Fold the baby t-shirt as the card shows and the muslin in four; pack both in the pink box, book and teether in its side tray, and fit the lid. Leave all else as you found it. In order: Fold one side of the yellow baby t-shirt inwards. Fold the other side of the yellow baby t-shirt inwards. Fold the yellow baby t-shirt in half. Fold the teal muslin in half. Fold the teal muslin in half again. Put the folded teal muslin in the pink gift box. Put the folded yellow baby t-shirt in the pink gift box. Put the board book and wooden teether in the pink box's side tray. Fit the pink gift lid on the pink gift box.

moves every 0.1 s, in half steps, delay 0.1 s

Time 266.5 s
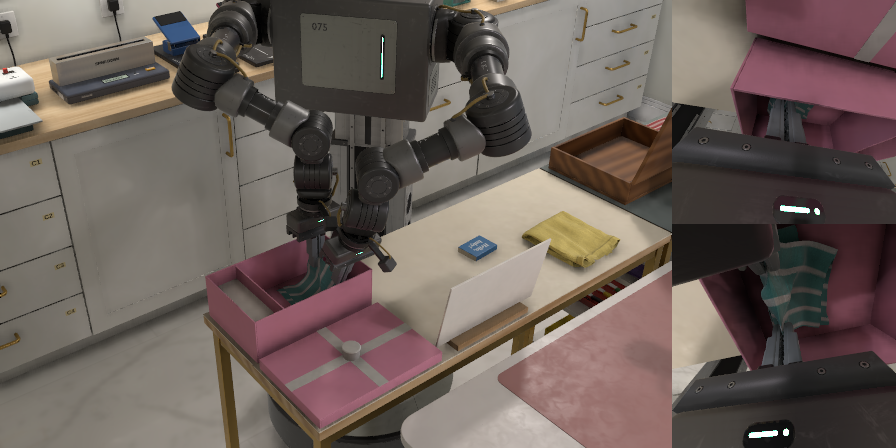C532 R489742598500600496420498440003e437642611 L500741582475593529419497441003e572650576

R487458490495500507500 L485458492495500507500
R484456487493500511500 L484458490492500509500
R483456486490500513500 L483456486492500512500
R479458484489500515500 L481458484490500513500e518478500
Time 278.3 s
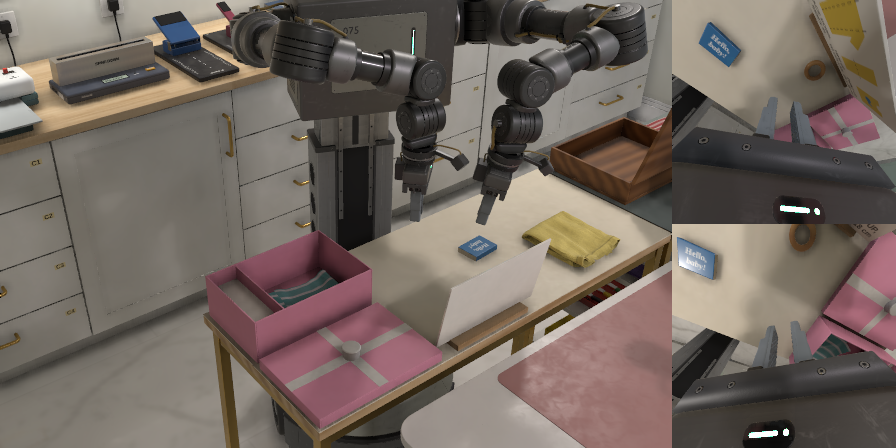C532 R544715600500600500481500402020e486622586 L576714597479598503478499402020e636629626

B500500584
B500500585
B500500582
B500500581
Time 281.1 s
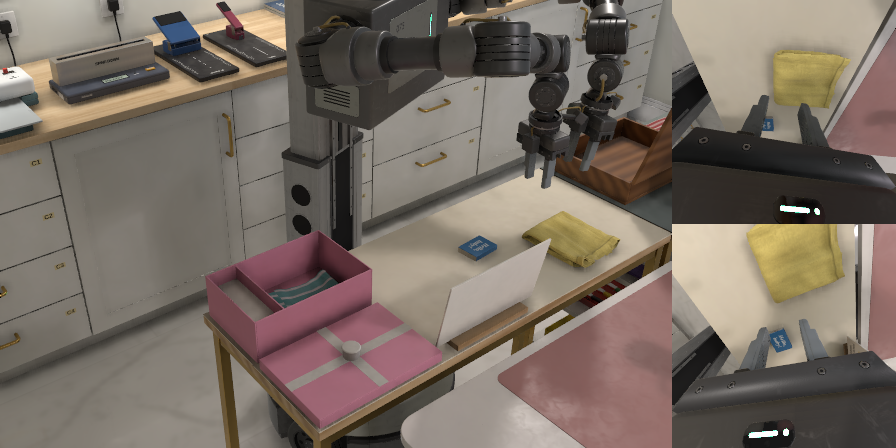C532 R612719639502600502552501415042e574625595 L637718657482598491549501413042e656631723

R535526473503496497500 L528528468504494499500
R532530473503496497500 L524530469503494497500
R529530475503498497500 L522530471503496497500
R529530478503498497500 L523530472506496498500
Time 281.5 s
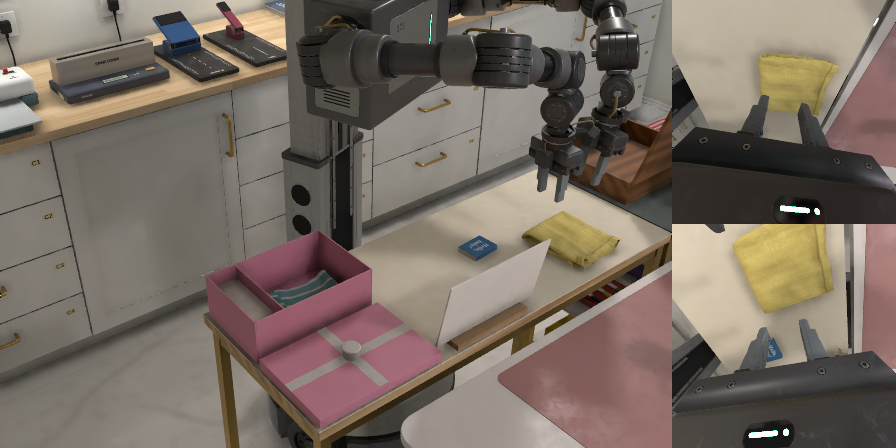C532 R618724634503600504554502416042e575629593 L642724651483598493552503415042e654635715

R527532479503496497500 L522532473506494498500
R527534479503496497500 L519534473504494499500
R526534481503498497500 L517536477503496497500
R524536482503498497500e503520500 L517536477503496497500
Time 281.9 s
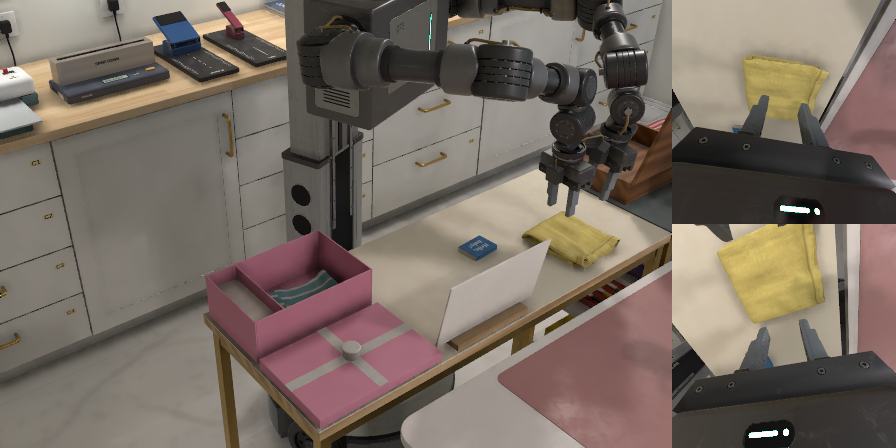C532 R624731629504600507556503417042e575635593 L646731646484599497555506417042e650639706

R524536482503496497500 L516538479
R524538482503496497500 L516540479500496497500
R524542482 L513544478
R521544485503498497500 L514544480499496496500
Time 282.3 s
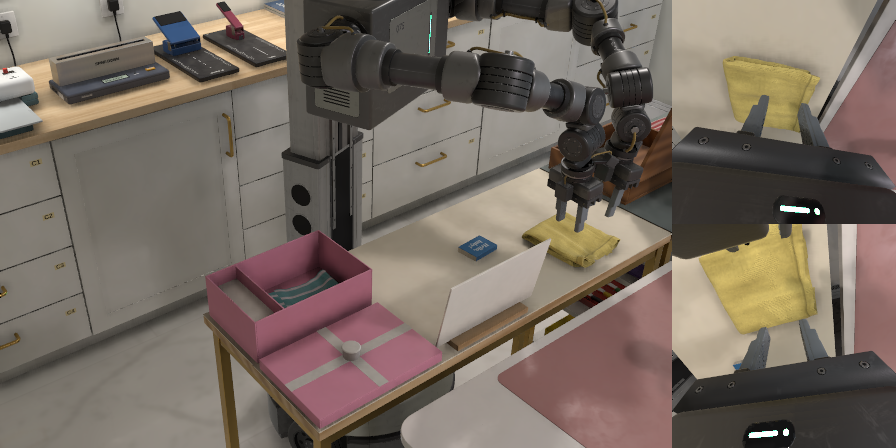C532 R629739625505599509558504419042e576640594 L649739641486599497557506418042e647645699

R516546489502498496500 L510546484
R511546491502496496500 L507544489497496497500
R506542498 L502542496
R502538499 L502538499
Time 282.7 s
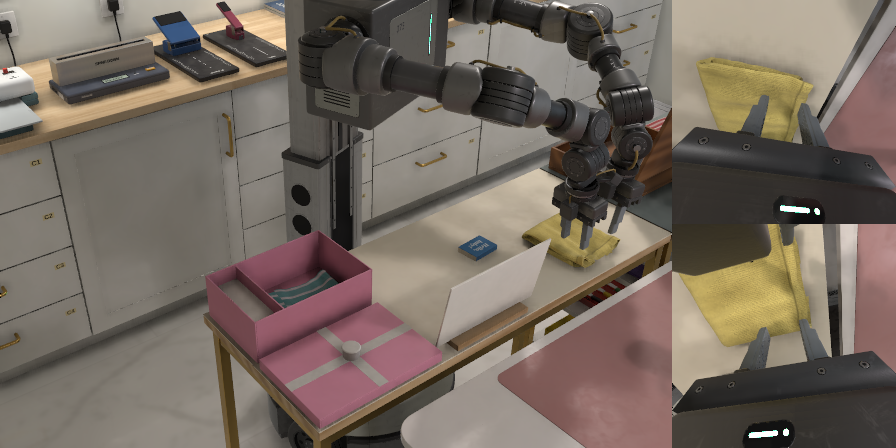C532 R632748623507599511560504420042e577647595 L651748638487599496559504419042e644652695

R501532502 L500532500
R500528500 L500528500
R499522498 L497522500
R497518500 L500516500
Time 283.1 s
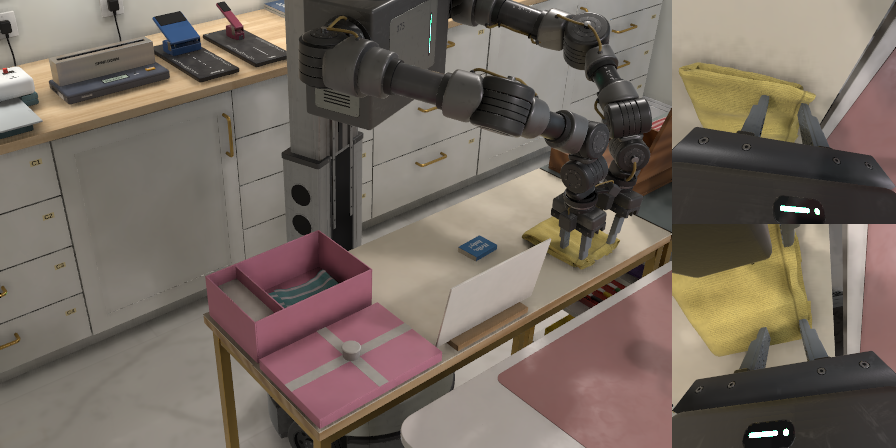C532 R632754623507599511560504420042e577653596 L651755638487599496559504419042e642657694

hold
hold
L500500500
hold
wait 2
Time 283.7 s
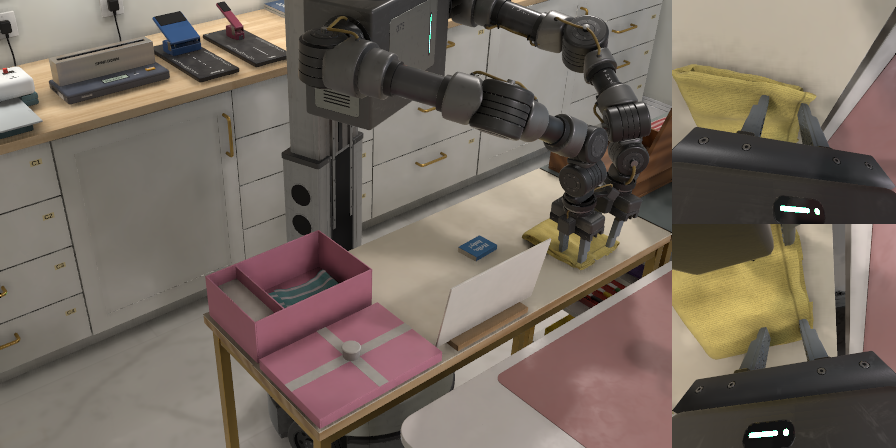C532 R632756623507599511560504420042e577655596 L651756638487599496559504419042e642658693

R500502500 L498502501
R501504502 L498504501
R500506503 L498506501
R500506503 L500506500
R500508500 L500508500
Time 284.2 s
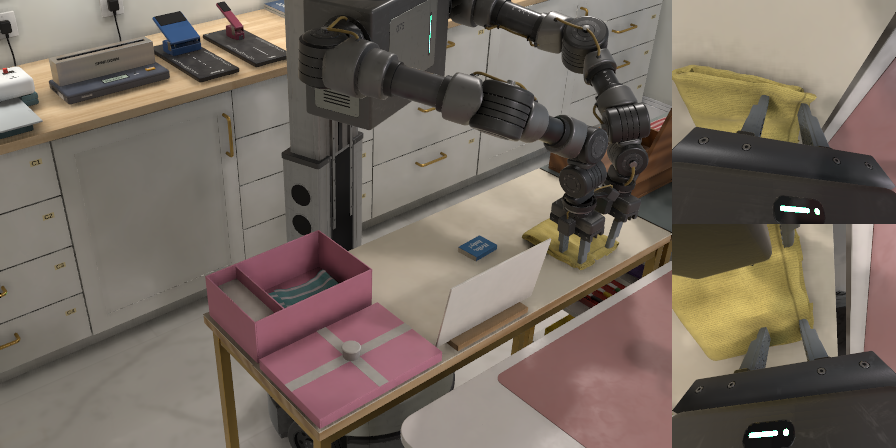C532 R632757623507599511560504420042e577655597 L651757638487599496559504419042e642659693

R500508500 L499508498
hold
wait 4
R501506502500500500495 L500506500500500500495
hold
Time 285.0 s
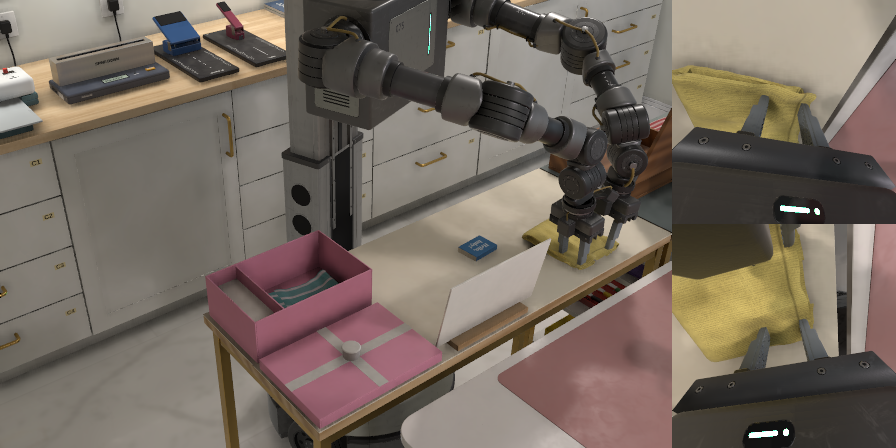C532 R632757623508599511560504420042e578656597 L651757638488599496559504419042e641660693

hold
R500506500501500502495
L500506500501500502495
R500506500500500500495
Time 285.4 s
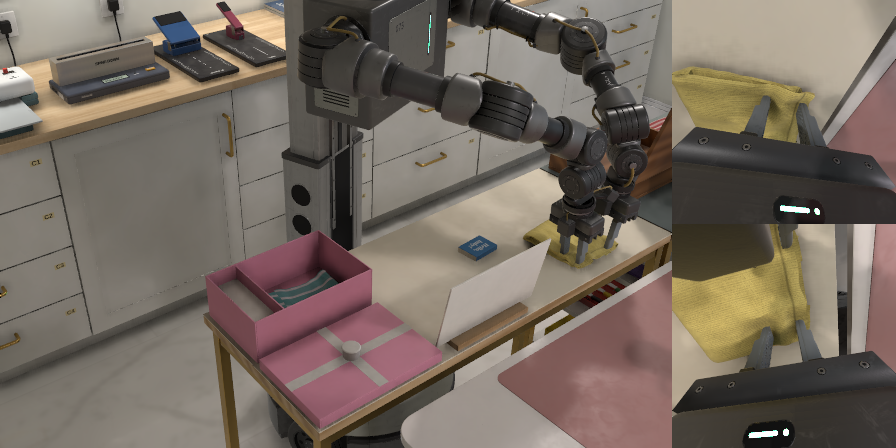C532 R632757623507599511560504420033e578656597 L651758638488599496559504419037e641660693

L499508498500500500495
R500506500500500500495
L500506500500500500495
R500508500500500500495
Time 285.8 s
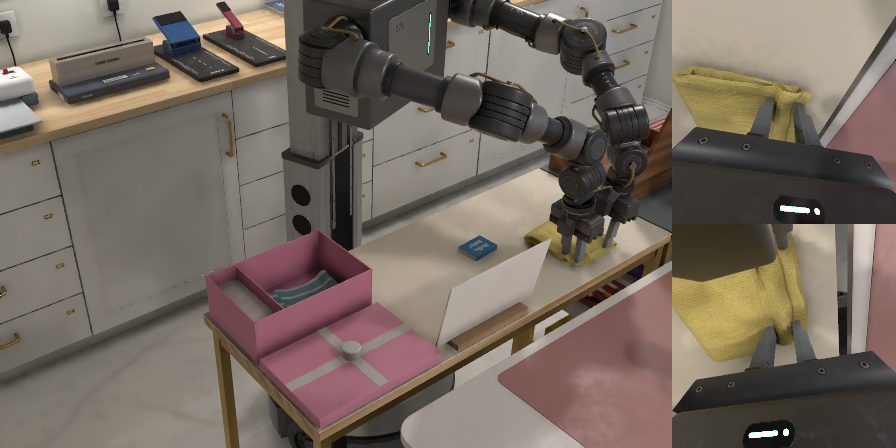C532 R632757623508599511560504420025e578656597 L651758638488599496559504419028e641660693

L500508500500500500495
R500506500500500500495
L500506500500500500495
R500508500501500502495
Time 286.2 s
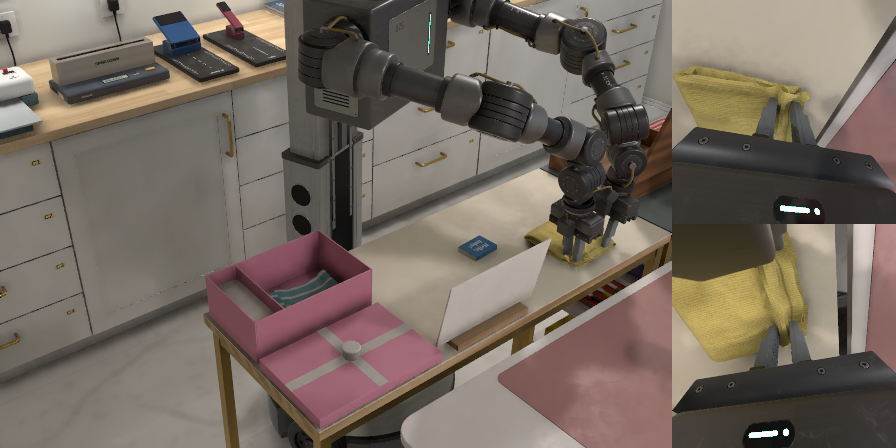C532 R632757623508599510560504420017e578656597 L651758638488599496559504420020e641660693

L500508500501502502495
R500508500500500500496
L500508500500500500496
R500506500500500500497
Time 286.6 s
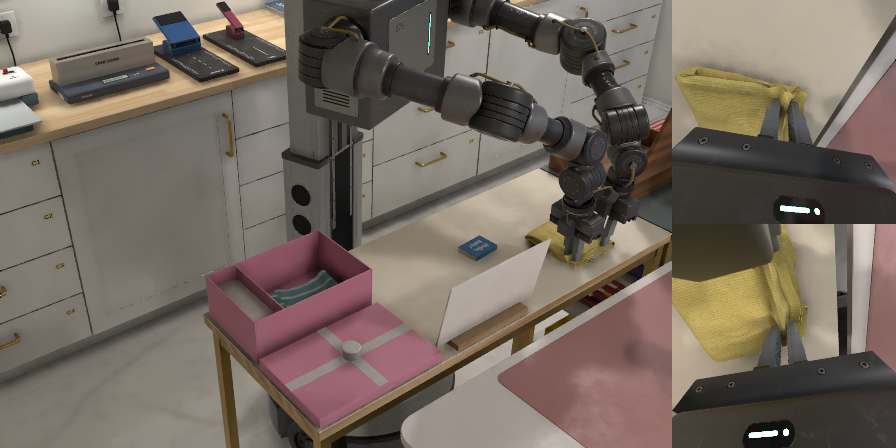C532 R632757623508599511560504420011e578656597 L651758638488599496559504419013e641660692

L500508500500500500497
R500508500
L500506500
R500508500500500503497
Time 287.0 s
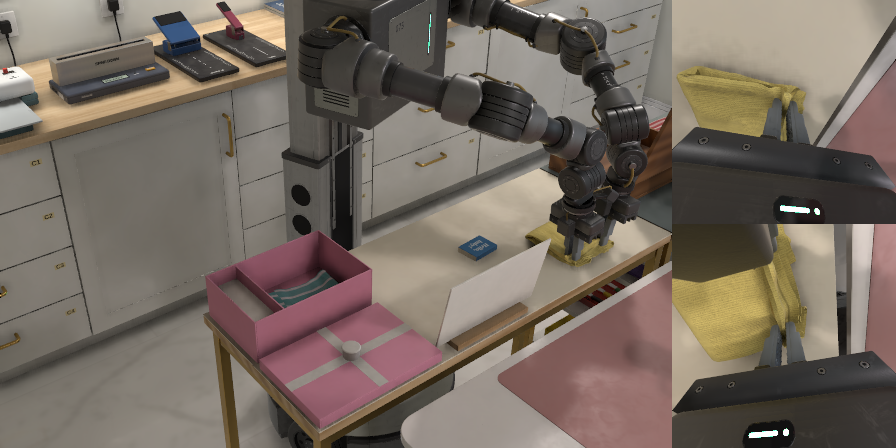C532 R632757623508599510560504420009e577656597 L651758638488599496559504419009e641660692

L500508500500500500497
hold
hold
hold
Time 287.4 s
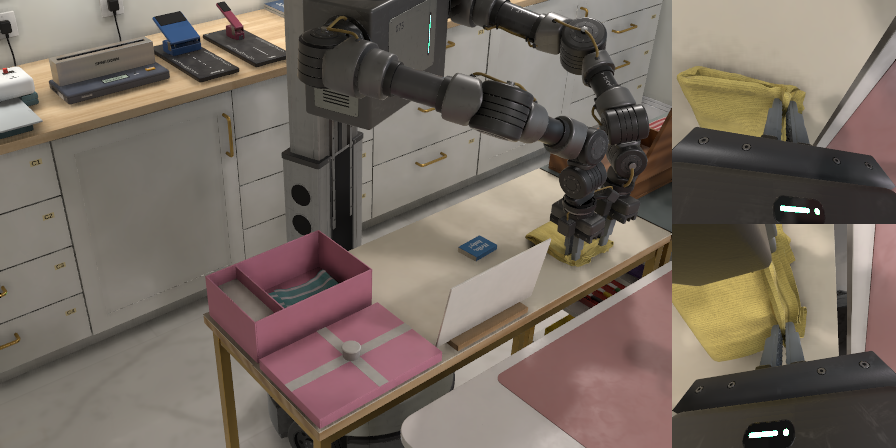C532 R632757623507599510560504420007e578656597 L651758638488599496559504419008e641660693

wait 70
R498504501 L500504500
R498500501 L500500500
R498494501 L500494500
R497488503 L498488501
R497484503502500499500 L498482504
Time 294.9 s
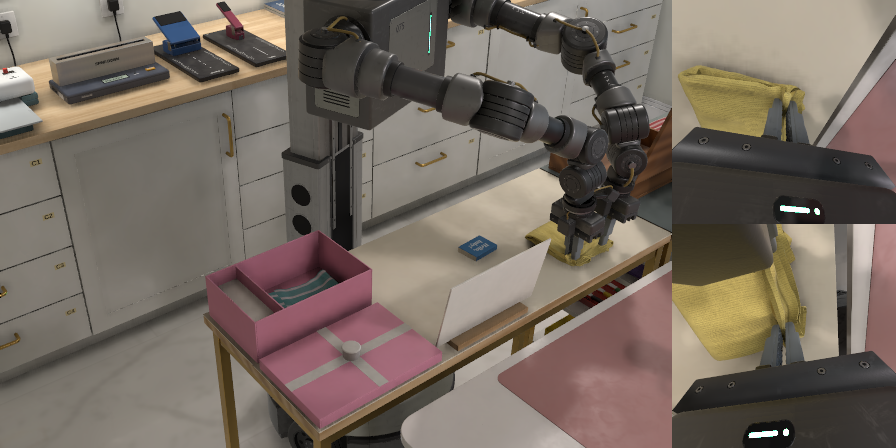C532 R632757623507599510560504420007e578655597 L651757638488599496559504419008e641659693

R497482503 L498480504
R498480501 L497482503
R500480503 L496482501500500503500
R500482503 L498482501
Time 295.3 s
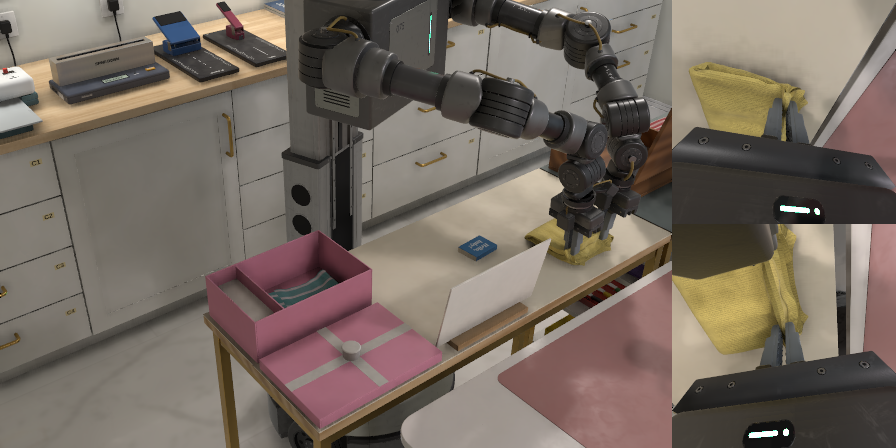C532 R631753624508599511560504420007e577653595 L650753639488599496559504419008e643656695

R497484503 L500482503
R497486503 L500486503
R498490501 L498490501
R500494500
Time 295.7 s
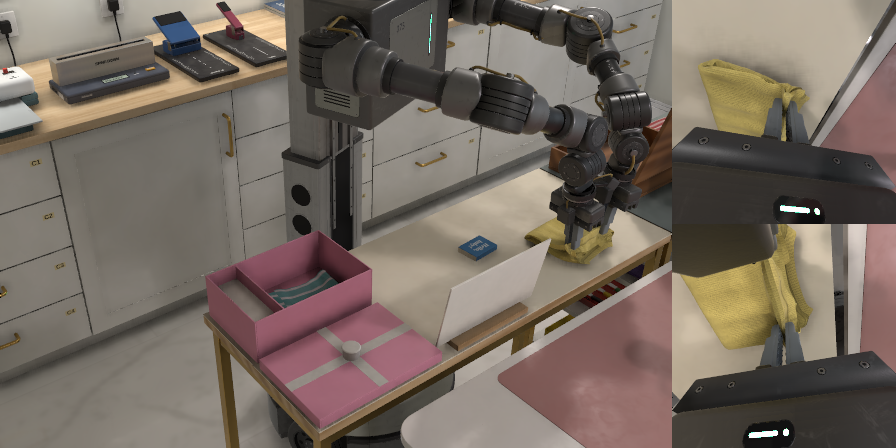C532 R631750624508599511560504420007e577651594 L650750639487599496559505419008e644654696

R500498500
L500500500
hold
hold
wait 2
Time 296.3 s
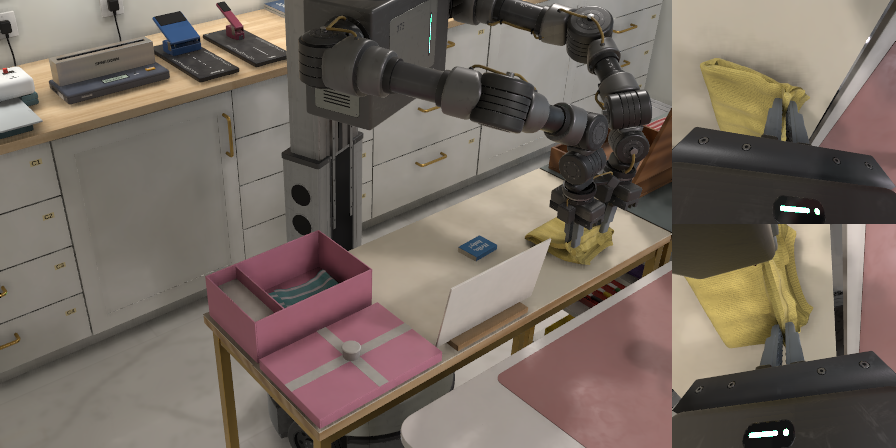C532 R631749625508599511560504420007e577650594 L650749639487599496559505419008e644654696

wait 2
R500506500 L500502500
R502514499 L500504500
R503520497 L500508500
R505522496 L502508499502500499500
R503522497 L500508497
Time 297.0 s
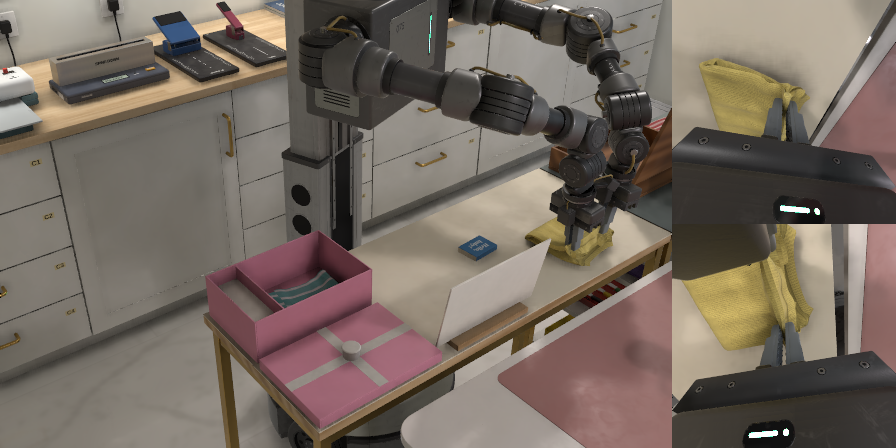C532 R631752624508599511560504420007e577652595 L650750639487599496559505419008e644654696

R502518499 L499506498
R502510499500500500500 L500504500499500498500
hold
hold
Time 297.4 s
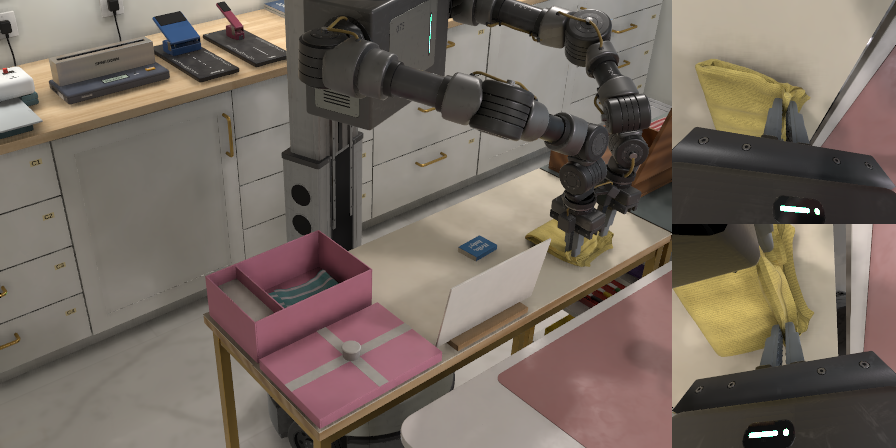C532 R632755624507599511560504420007e577655596 L650752639488599497559505419008e643655695

hold
hold
R500500500500500500534
R502500499
R503498497
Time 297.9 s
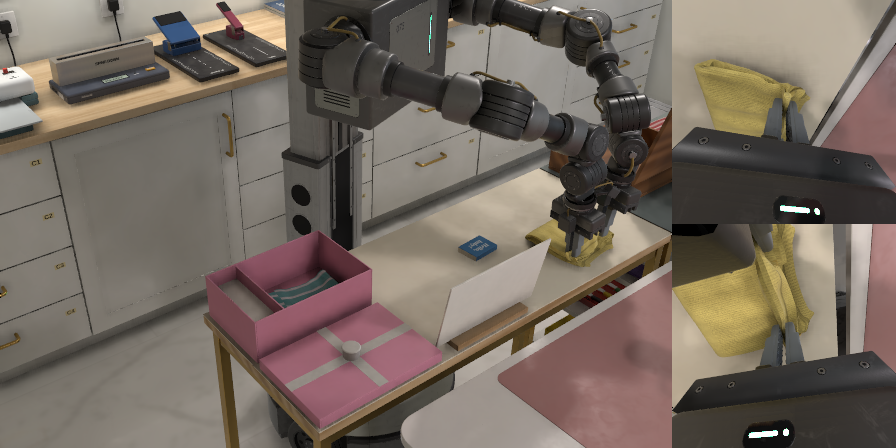C532 R632755624507599511560504420013e577655596 L650752639488599496559504419008e643655695

R505498496
R505498496
R505498496
R505498496
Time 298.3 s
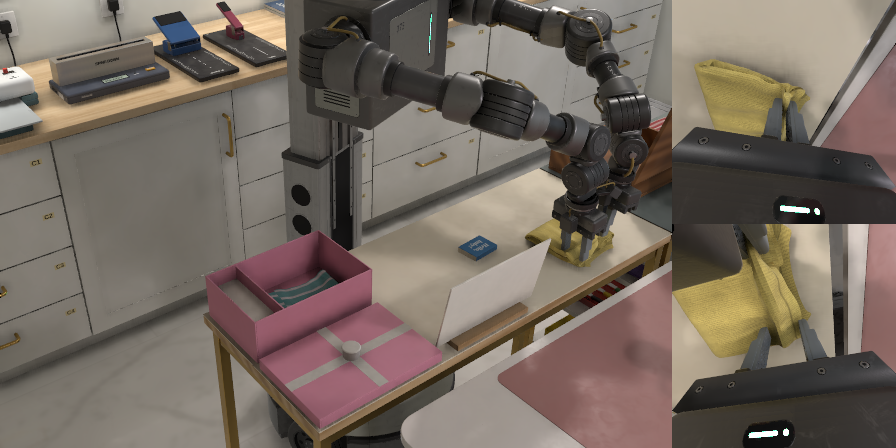C532 R633755623507599511560504420041e578655597 L650752639488599496559504419008e643655695

hold
hold
hold
R502500499501500502508
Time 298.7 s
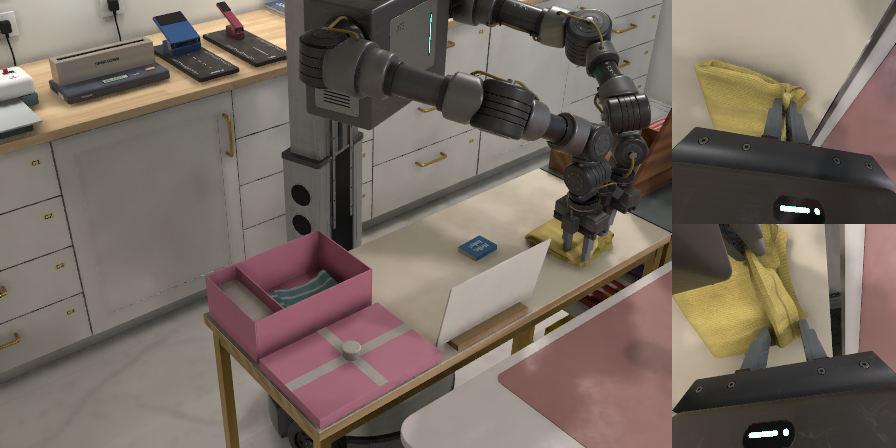C532 R634755623507599511560504420041e578655597 L650752639488599496559504419008e643655695

R504500499
R506502498503498503500
R506502498504498505500
R503504497504500505500
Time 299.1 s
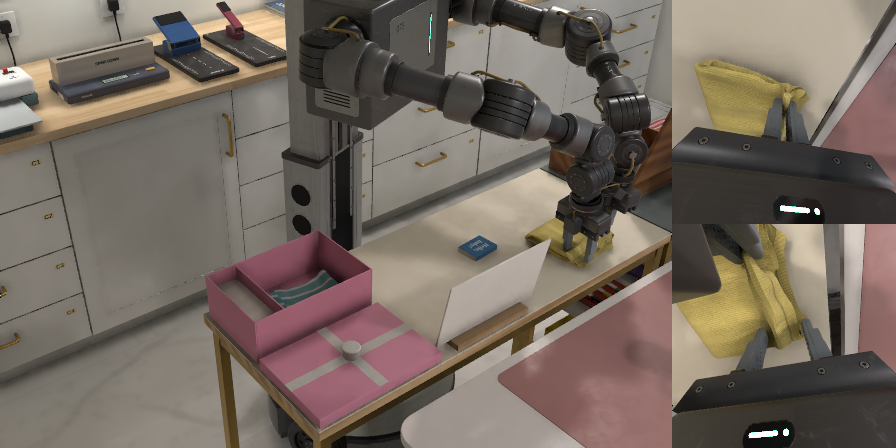C532 R634755622506599512560507421049e578655598 L650752639488599496559504419008e643655695

R502506499504500502500
R500508500
R500510500501500502500
hold
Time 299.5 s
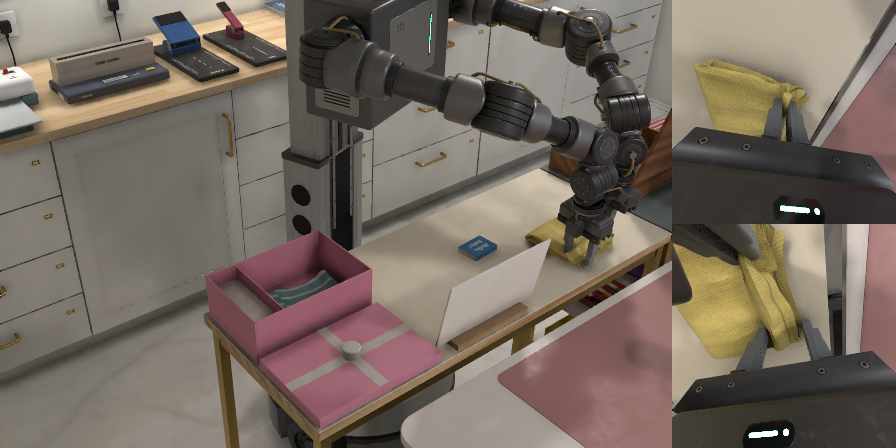C532 R635756622504599515560509421049e579657599 L650752639488599496559504419008e643655695

hold
R500500500
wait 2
R500502500
R501504502
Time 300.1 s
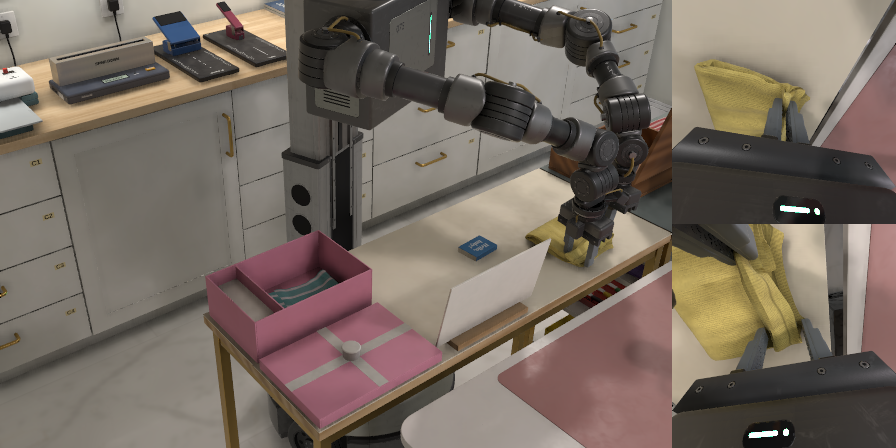C532 R635757622503599515560510421049e579657600 L650752639488599496559504419008e643655695

R501506502
R500508500
R500508500
R498508501
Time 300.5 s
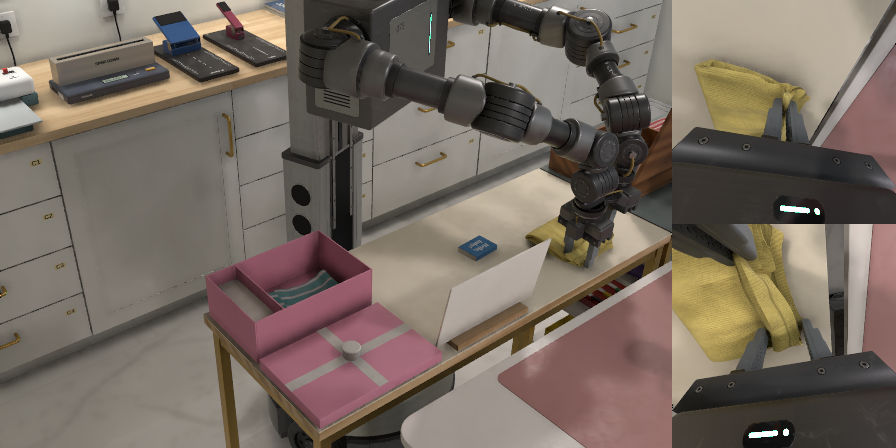C532 R635758622503599515560510421049e579658601 L650752639488599496559504419008e643655695

hold
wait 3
R500506503500500500497
R498506504
R495508507503500500500
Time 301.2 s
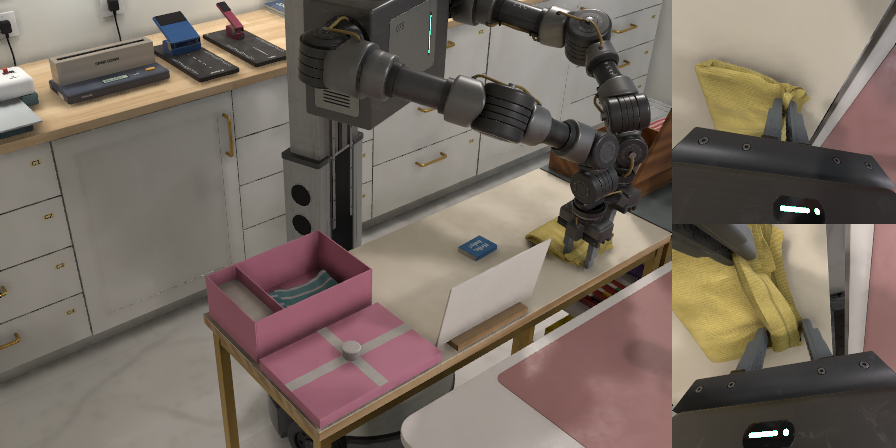C532 R635758622503599515560510421049e579659601 L650752639488599496559504419008e643655695

R495508507504498502497
R494508508
R494508508503500503497
R494506508
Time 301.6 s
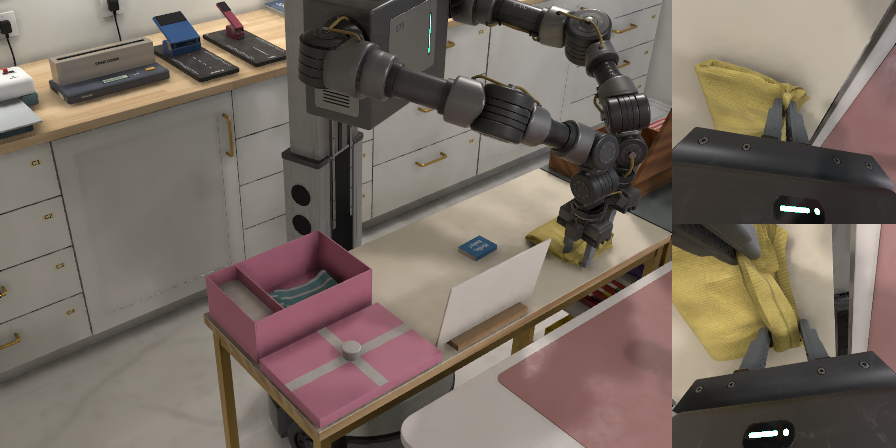C532 R634758623502598517561512421043e579659601 L650752639488599496559504419008e643655695

R497508505501500502497
hold
R498508501500500500497
hold
